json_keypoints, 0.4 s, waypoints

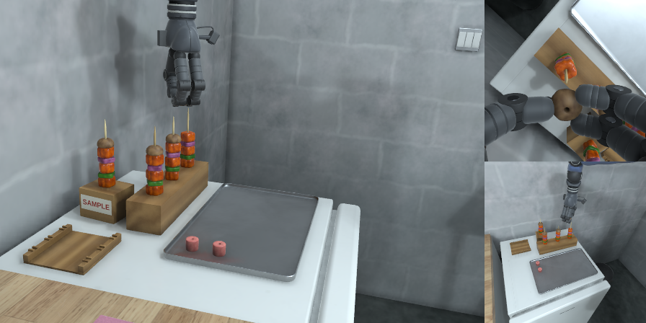R 857 -308 209, 0 0 -100, -53 85 0, 16, tips 0 -21 158, 15 18 160, -15 16 160. Base. Camera 625 708 419, 8 -95 -31, -99 -11 6
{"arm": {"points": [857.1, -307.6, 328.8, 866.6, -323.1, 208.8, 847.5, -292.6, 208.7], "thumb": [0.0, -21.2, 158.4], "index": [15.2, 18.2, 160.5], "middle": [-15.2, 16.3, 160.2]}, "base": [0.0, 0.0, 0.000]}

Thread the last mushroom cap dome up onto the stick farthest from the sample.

{"arm": {"points": [851.4, -311.5, 327.2, 857.1, -321.0, 207.2, 845.7, -302.7, 207.1], "thumb": [0.0, -16.7, 156.2], "index": [15.2, 12.7, 158.0], "middle": [-15.2, 12.8, 158.8]}}
